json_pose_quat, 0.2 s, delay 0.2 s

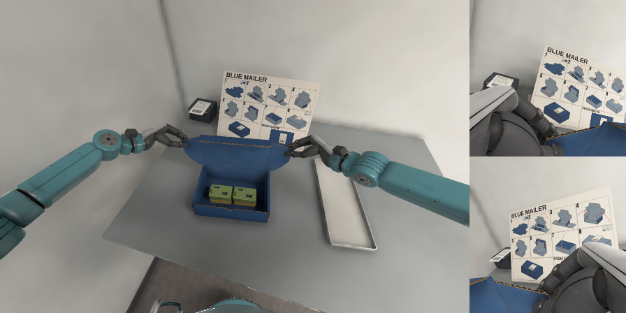R 544 -175 196, 18 85 -50, 98 -20 0, 0, tips 15 40 124, 22 53 126, 4 54 125. L 585 167 197, -3 -87 -50, -100 3 0, 0, tips 15 -38 124, 21 -51 125, 4 -53 125. Base. Head 0 48. Camera 121 0 645, 67 0 -75, 0 -100 0
{"right": {"position": [0.544, -0.175, 0.196], "rotation": [0.315, -0.673, -0.547, -0.386], "gripper": 0.000, "thumb": [0.015, 0.040, 0.124], "index": [0.022, 0.053, 0.126], "middle": [0.004, 0.054, 0.125]}, "left": {"position": [0.585, 0.167, 0.197], "rotation": [0.360, 0.603, -0.622, 0.348], "gripper": 0.000, "thumb": [0.015, -0.038, 0.124], "index": [0.021, -0.051, 0.125], "middle": [0.004, -0.053, 0.125]}, "base": [0.000, 0.000, 0.000], "head": [0.002, 0.841]}

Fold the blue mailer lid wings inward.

{"right": {"position": [0.537, -0.172, 0.196], "rotation": [0.307, -0.685, -0.528, -0.397], "thumb": [0.016, 0.053, 0.120], "index": [0.021, 0.045, 0.122], "middle": [0.004, 0.050, 0.124]}, "left": {"position": [0.580, 0.169, 0.196], "rotation": [0.346, 0.623, -0.604, 0.356], "thumb": [0.016, -0.049, 0.120], "index": [0.020, -0.045, 0.122], "middle": [0.004, -0.050, 0.123]}}
